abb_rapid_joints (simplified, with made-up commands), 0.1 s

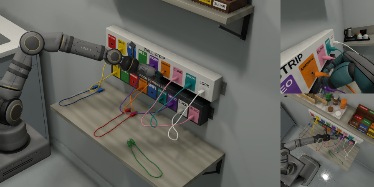R joints -21 35 -54 90 -2 9 101, 634 -246 278, 83 -1 -56, -1 -100 0, 3, tips 14 29 104, 13 51 105, 6 37 55. Torso joints 573. Base. Camera -462 -1205 1139, 60 58 -55, 71 -70 3
MoveAbsJ [-21.1,34.5,-53.9,89.9,-2.2,8.5,101.0], v10, fine, tool0;
g_MoveTo 2.6;
Set_thumb [13.9,28.9,104.4];
Set_index [13.1,50.7,105.3];
Set_middle [5.8,37.4,55.5];
Set_torso [573.2];
Set_base [0.0,0.0,0.0];

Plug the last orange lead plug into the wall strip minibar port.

MoveAbsJ [-19.5,35.8,-52.6,87.5,-1.7,9.4,101.0], v100, fine, tool0;
g_MoveTo 0.4;
Set_thumb [14.0,33.5,103.1];
Set_index [13.8,46.1,104.0];
Set_middle [5.7,37.2,54.9];
Set_base [0.1,0.1,0.0];
